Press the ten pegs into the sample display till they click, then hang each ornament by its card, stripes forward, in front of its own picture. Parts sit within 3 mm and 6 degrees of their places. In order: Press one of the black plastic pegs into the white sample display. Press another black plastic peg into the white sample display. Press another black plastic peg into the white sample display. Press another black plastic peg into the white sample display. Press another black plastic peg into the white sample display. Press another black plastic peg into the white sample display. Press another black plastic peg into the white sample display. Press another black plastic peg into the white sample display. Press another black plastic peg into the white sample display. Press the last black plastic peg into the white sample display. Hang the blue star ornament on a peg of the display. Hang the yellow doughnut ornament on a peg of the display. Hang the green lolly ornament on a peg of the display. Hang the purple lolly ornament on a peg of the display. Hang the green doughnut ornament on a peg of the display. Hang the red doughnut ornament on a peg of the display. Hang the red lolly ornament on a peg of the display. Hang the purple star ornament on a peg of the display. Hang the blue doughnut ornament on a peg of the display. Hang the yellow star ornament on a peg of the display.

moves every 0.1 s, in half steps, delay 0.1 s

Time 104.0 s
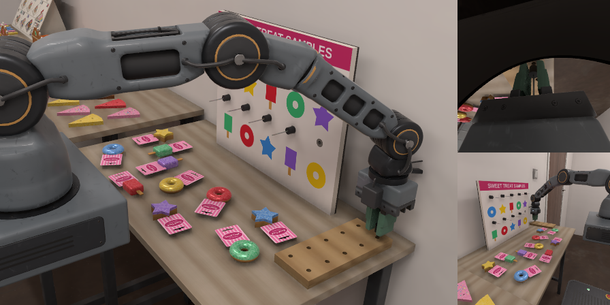C525 R573628446505600501557498418014e498535428

R485456509507502472500
R479458513510504466500
R472464515511504465500
R468468517512502466500
R465474518515502466500
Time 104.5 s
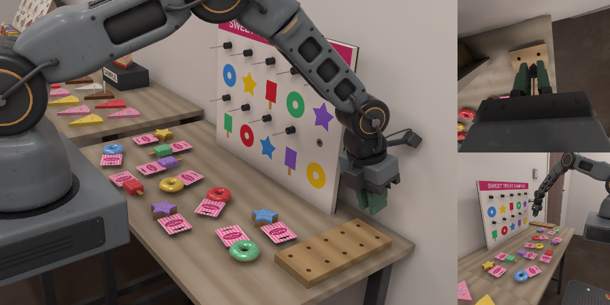C525 R568617449533594508553488416014e489512428

R463478519517502467500
R462480521518502468500
R462480521518502468500
R464482522520500470500
R462484523523500469500
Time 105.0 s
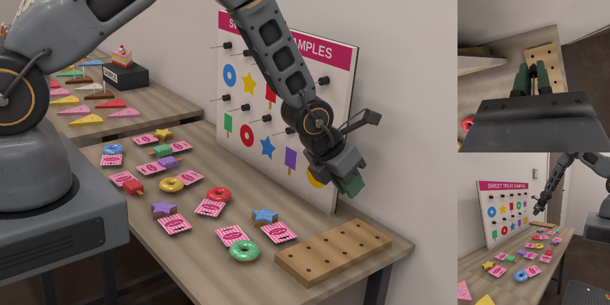C525 R558611455559578520548486413014e482502429

R462486523523498469500
R462486523523498469500
R465486523523496472500
R464486525524496474500
R466486526524494474500
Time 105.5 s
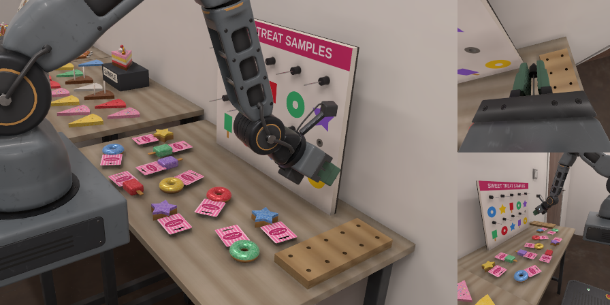C525 R548607461576554535547492412014e481502432

R466486529523492472500
R466488532523490472500
R472488534523490472500
R481488536523490472500
R488488539522490474500
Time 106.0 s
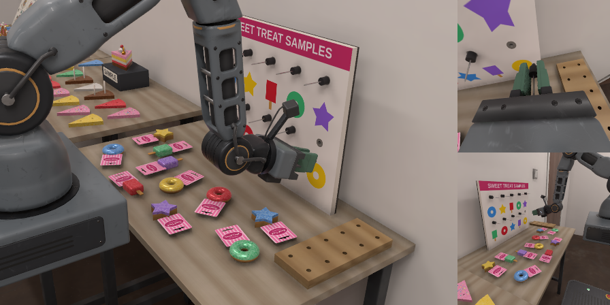C525 R539603469583525550552498415014e484509438

R496492536519490477500
R504494529517492480500
R508496519513496485500
R508496512506498489500
R505498507
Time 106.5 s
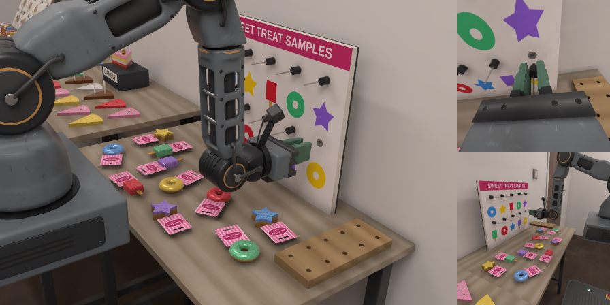C525 R540601477582501557557500418014e487517442

R502500501501500498500
hold
hold
R506500505
R512500510
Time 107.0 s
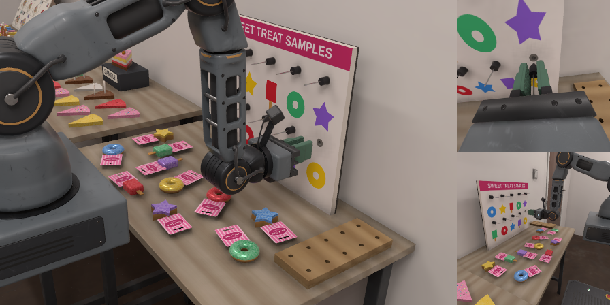C525 R540601477582500557557500418014e487518443

R515500513
R517500511
R514500509
R512500507
R511500509
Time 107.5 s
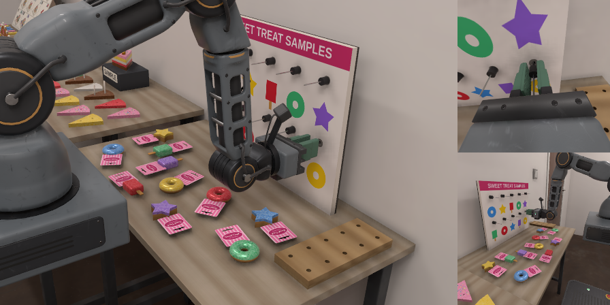C525 R544601480582500557557500418014e487519443

R511500509
R514500509
R517500511
R517500511
R520500514
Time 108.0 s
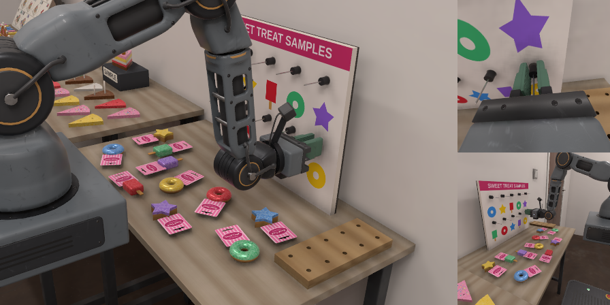C525 R546601482582500557557500418014e487519444

hold
hold
R506500505
R502500501500500500517
R500500500
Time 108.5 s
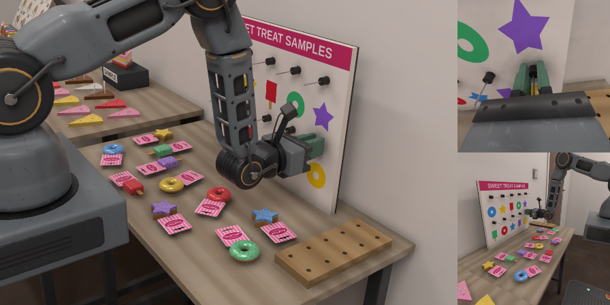C525 R547601482582500557557500418014e487519444

hold
hold
hold
hold
R498500499
R491500492
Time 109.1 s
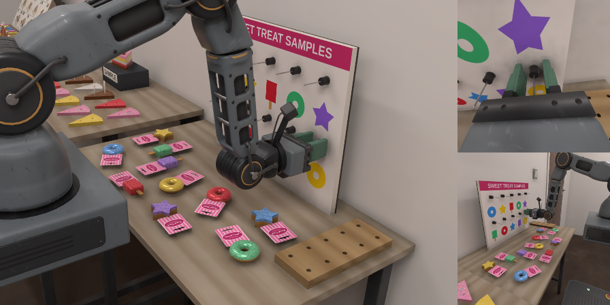C525 R547601482582500557557500418031e487519444

R480498486
R471500479500500503500
R465500474501500508500
R462502471503502515500
R463502472505504522500
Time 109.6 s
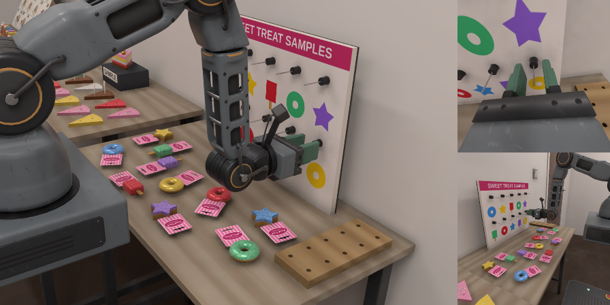C525 R540601477582503557557503418031e486516442

R472504477506504528500
R480504481506506534500
R484504484508508535500
R484504484508510538534
R486506483508512538500
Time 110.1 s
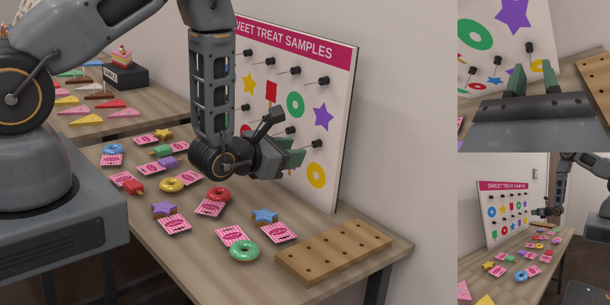C525 R533602472581523553549523416031e481506439

R488506480506514536500
R489504478505514535500
R489504478505514535500
R489504478503516534500
R492506478503518534500
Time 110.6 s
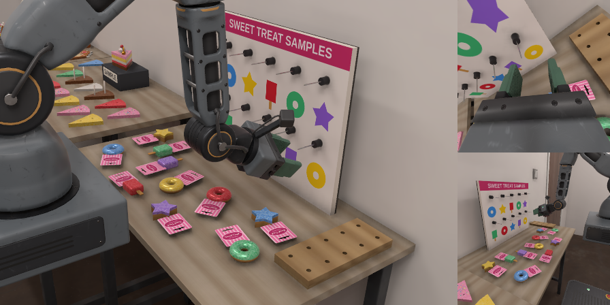C525 R530604466576546545527541413057e475497435

R493504476503520534500
R496506473503520534500
R498506475502522533500
R499506476500522531500
R501508477500522531500
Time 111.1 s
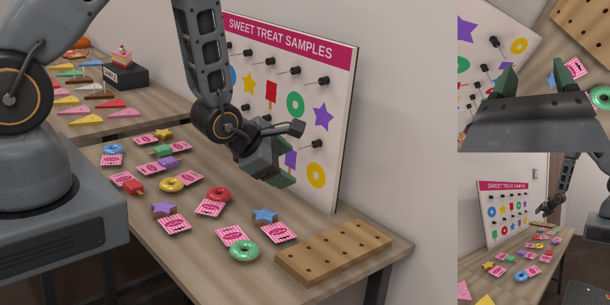C525 R529605460566567534496548412065e471491431

R502510476500522531500
R501510477500524531500
R501510480500524531500
R501514480500524531500
R504516480500524528500
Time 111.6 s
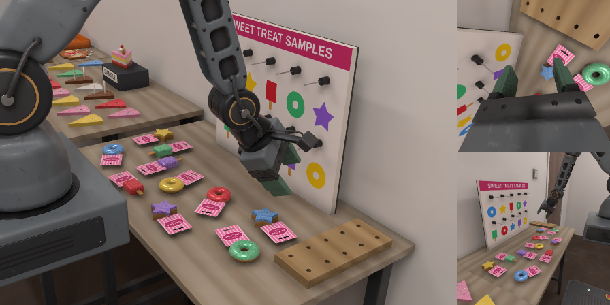C525 R529608454550584522465543417065e470490429

R502518481499524530500
R501518486497524529500
R500520487497526529500
R499522489498526527500
R499522489497526526500
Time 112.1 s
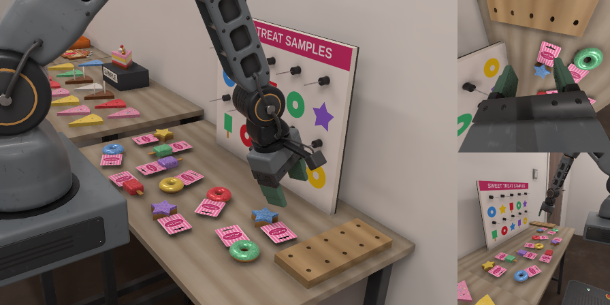C525 R529613450530595511437529428065e474493429

R499522492496526527500
R498520496495526525500
R495520496494526523500
R495520496495524522500
R498516499495520519500
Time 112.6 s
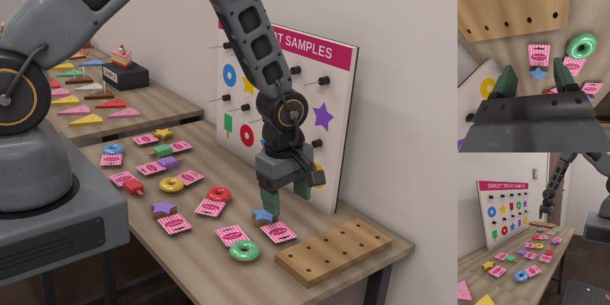C525 R528619448509600503417509445065e480500430

R498512499497514513500
R498508499498508509500
R500502500499504504500
R500500500
hold
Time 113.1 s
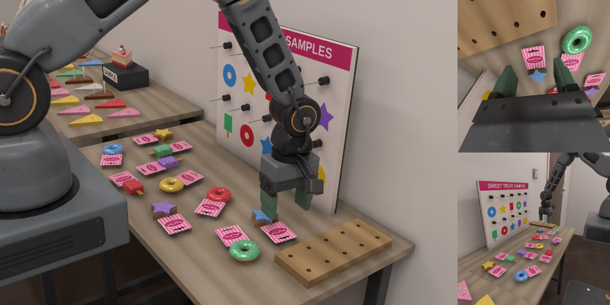C525 R528621448500600500412500453065e482502431

hold
R502514501
R502530501
R502550501
R500562500
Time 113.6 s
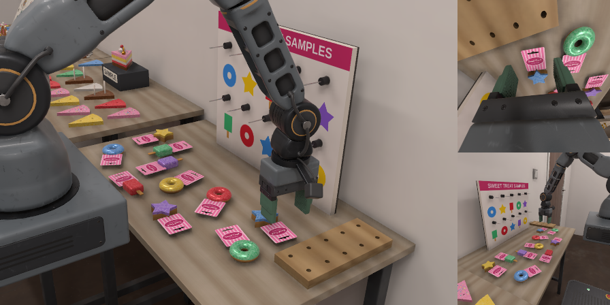C525 R528625448500600500412500453065e485506432

R500562500
R500550500
R500532500
R500516500
R500506500
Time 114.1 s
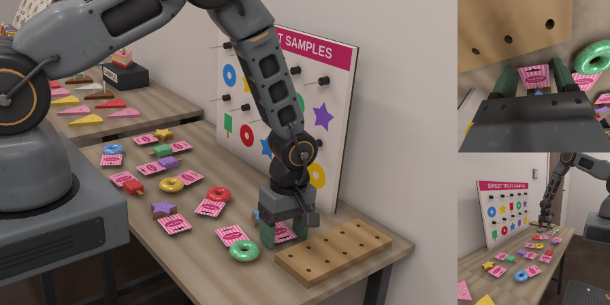C525 R528638448500600500412500453065e489515434

R500502500500502500500
hold
R500498500500500500463
hold
R500500500
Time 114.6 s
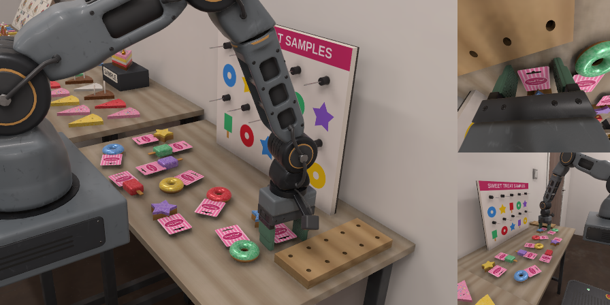C525 R528638448500600500411500454065e489515434

hold
hold
hold
hold
hold
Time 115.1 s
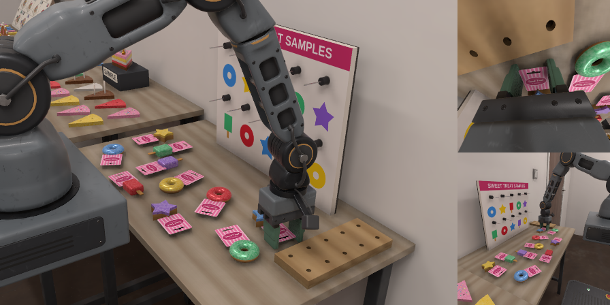C525 R528639448500600500411500454040e489515434

hold
hold
hold
R500494500
R500488500501500498500
R500478503501496496500
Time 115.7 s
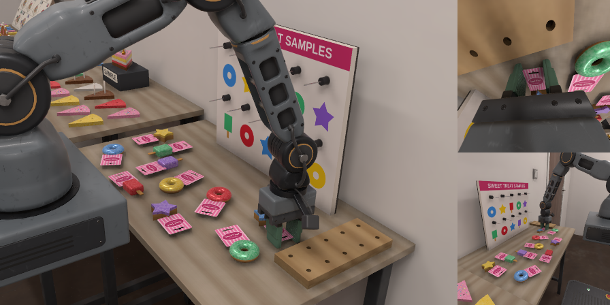C525 R528638448500600500411500454033e489514433

R499468504504490493500
R496462507506484487500
R495460512507480482500
R493462518506476477500
R491464524505472475500
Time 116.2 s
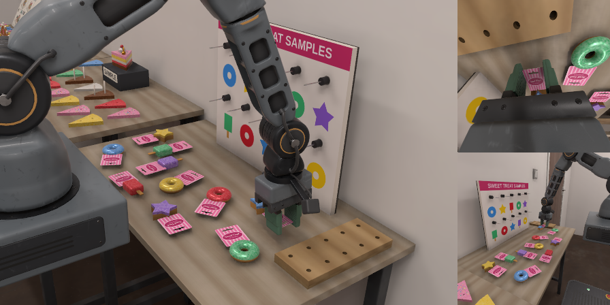C525 R528629450511599505419512443033e483504433

R488468527506472474500
R486472530506472474500
R483476533506472474500
R482476534506474474500
R482478534506474471500
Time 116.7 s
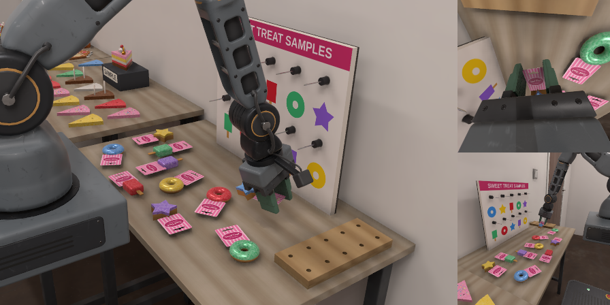C525 R524621458532593515442532426033e475497435

R481480536506474471500
R481482536504476473500
R482482537503476471500
R482484537503476471500
R482486537501476470500
